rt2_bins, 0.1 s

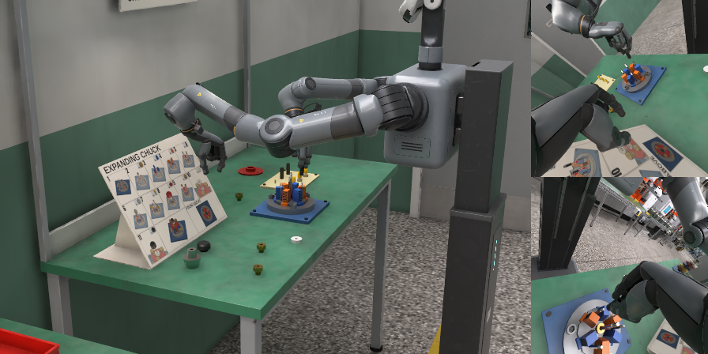R 445 -43 165, 1 2 -100, -62 78 1, 5, tips 17 35 123, 24 57 125, 6 56 124, -14 43 56. L 651 166 174, 1 -1 -100, 33 94 0, 16, tips 17 -24 124, 25 -69 125, 6 -44 74, -13 -40 66. Base. Camera -458 1934 813, 44 -84 -31, -89 -46 0

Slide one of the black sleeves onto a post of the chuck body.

0 128 128 127 128 128 128 255 128 128 128 128 128 128 128 128 128 128 128 128 128 128 128 128 128 128 213 128 128 128 128 128 128 128 128 128 128 128 128 128 128 128
